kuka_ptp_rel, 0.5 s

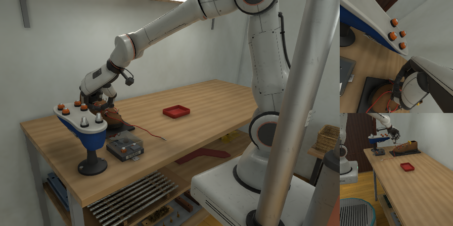R joints -30 10 108 2 27 -61, 599 311 101, 36 -24 -90, 37 92 -10, 0, tips 25 56 155, 27 74 157, 9 63 92, -14 60 82, -31 58 74. Torso joints 390. Base. Camera -253 597 445, 75 -55 -37, -58 -82 4

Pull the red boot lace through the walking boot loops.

PTP_REL {A1 0.07, A2 -0.32, A3 0.44, A4 0.54, A5 -0.22, A6 -0.14}
